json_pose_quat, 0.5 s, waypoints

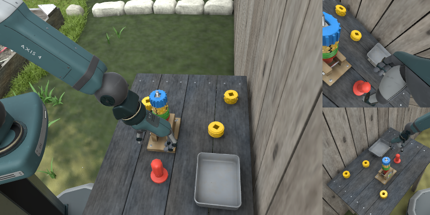R 484 -114 935, -22 10 -97, 92 -33 -24, 60, tips 15 9 124, 21 85 125, 4 85 126. Camera 481 -560 1533, 7 69 -72, 97 -22 -12
{"arm": {"position": [0.484, -0.114, 0.935], "rotation": [0.103, -0.812, -0.571, 0.060], "gripper": 0.060, "thumb": [0.015, 0.009, 0.124], "index": [0.021, 0.085, 0.125], "middle": [0.004, 0.085, 0.126]}}

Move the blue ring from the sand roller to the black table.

{"arm": {"position": [0.525, 0.006, 1.022], "rotation": [0.014, -0.717, -0.697, 0.010], "gripper": 0.063, "thumb": [0.015, 0.008, 0.124], "middle": [0.004, 0.086, 0.126]}}
